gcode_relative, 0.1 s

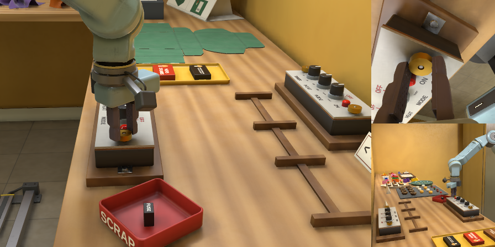R 550 -122 81, 0 0 -100, -76 -65 0, 25. Camera 571 -777 398, 12 90 -42, 99 -12 3

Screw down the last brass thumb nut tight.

G91 G1 X-0.6 Y2.2 Z0.0 A0.0 B0.0 C-11.4 S18.7
